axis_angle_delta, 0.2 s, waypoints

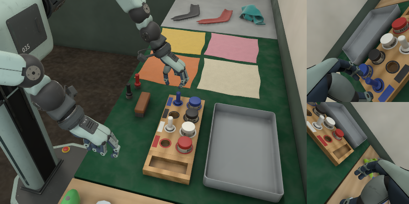R 464 -246 140, -1 0 -100, 100 4 -1, 55, tips 12 5 104, 20 73 105, 5 74 105, -8 34 55. L 577 120 112, 0 -4 -100, -100 8 0, 35, tips 13 -16 105, 20 -63 105, 6 -63 105, -8 -34 55. Base. Camera 717 -619 681, -21 72 -66, 96 28 -1

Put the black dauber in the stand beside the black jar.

right position: 0.0 0.0 0.0; rotation: -0.88 -0.01 0.48 0.4; gripper: 5.6; thumb: 0.0 0.0 0.0; index: 0.0 0.0 0.0; middle: 0.0 0.0 0.0; ring: 0.0 0.0 -0.1
left position: -8.8 0.4 0.5; rotation: 0.31 0.39 0.87 0.8; gripper: 4.4; thumb: 0.0 0.5 0.0; index: 0.0 -0.5 0.0; middle: -0.1 -0.5 0.0; ring: 0.0 0.1 0.0
base: 0.1 0.0 0.0
